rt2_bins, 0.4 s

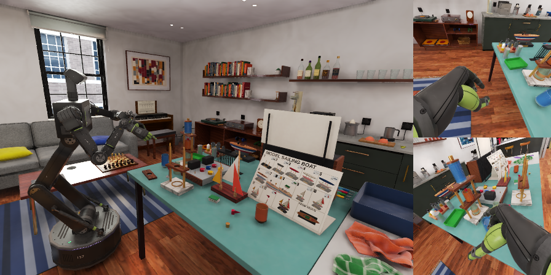R 541 -142 1011, 63 45 -63, 57 -82 -2, 70, tips 15 -12 123, 15 102 125, 6 44 74, -10 40 66, -21 39 60. L 488 84 997, 35 -51 -78, -82 -58 1, 12, tips 15 -28 124, 15 -66 125, 7 -44 74, -10 -41 66, -21 -39 59. Base. Camera 439 -1715 1404, 32 91 -24, 94 -33 3

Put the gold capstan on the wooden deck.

0 128 128 128 128 128 128 69 128 128 128 128 128 128 128 128 128 128 128 128 128 128 128 128 128 128 128 128 128 224 128 128 128 128 128 128 128 128 128 128 128 128 128 128 128 61 88 129
